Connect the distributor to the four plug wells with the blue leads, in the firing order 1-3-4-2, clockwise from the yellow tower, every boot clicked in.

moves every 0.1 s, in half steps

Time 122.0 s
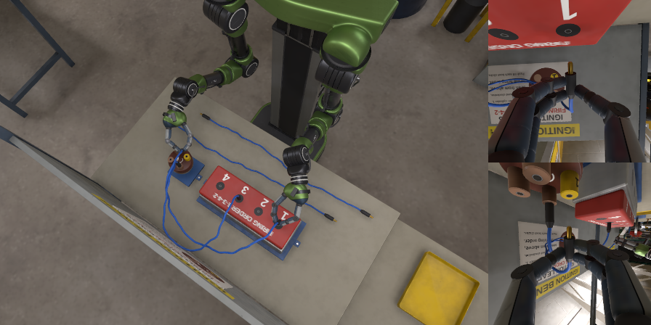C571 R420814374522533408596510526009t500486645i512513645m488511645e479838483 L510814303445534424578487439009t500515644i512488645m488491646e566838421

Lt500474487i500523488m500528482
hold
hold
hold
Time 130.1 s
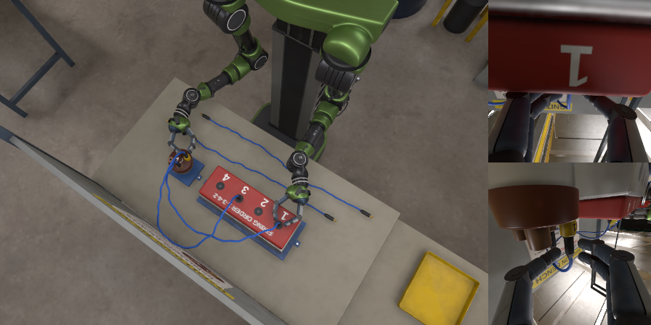C571 R419829378524499403597503524031t500475645i512524646m488523647e490835490 L514828307443497418582496443033t500528645i512477646m488478646e575834436

R491486539509496516500m500518500 L552474517496482481500t500515501i500482501
R491484539512496521500 L563468509495474472500i500488500m500488500
R489486537517494527500t500496500 L573460495492468464500
R489488537521492534500i500502500 L580458485491464460500
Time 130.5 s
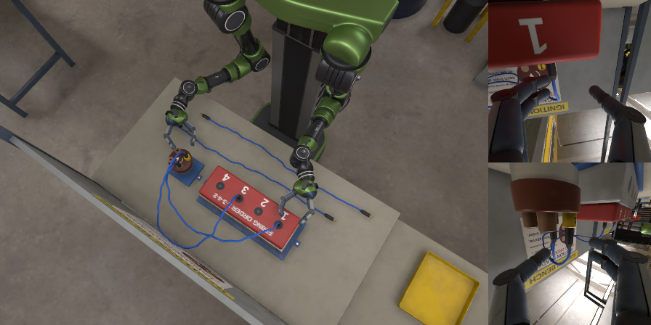C571 R417827385526509404596513527058t500462645i512537646m488537646e493835488 L524823308455503411587480455059t500539646i512462646m488463647e577833439

R488492535527492538500 L581458472489462454500i500499500
R488496538529492538500 L579462463491464450500
R488502538532492538500 L575468454491472445500
R487506541535492539500 L571478448494480443500
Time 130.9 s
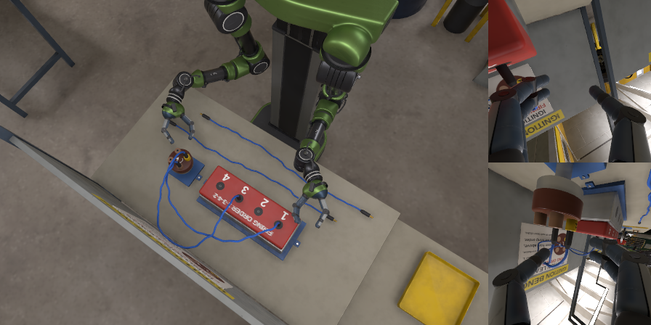C571 R415827391525531408590528534059t500461645i512538646m488538646e492836485 L537817301474509404584453473060t500539646i512462646m488462646e573834438

R488514543537492538500 L565492447496490439500
R488518543538492537500 L559504448499498440500
R490522541538490537500 L553518457503506439500
R491526539539490534500 L549528465510512441500
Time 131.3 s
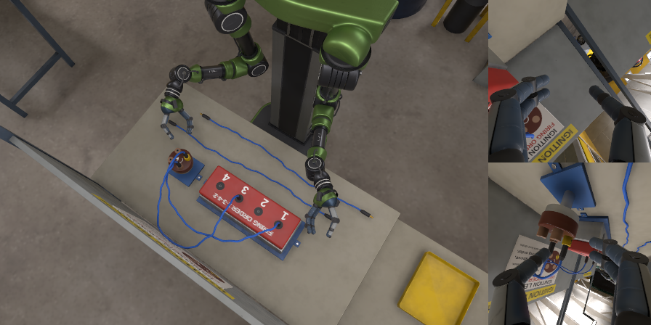C571 R413830398520555419581538546059t500461645i512538646m488538646e491836483 L547818293479517404563427474060t500539646i512462646m488462646e565836435

R491530539538490532500 L545540478517518444500
R492530537537490528500 L542546487521522446500
R494530533535490525500 L539546497521524451500
R495528531529490521500 L534544503522524458500
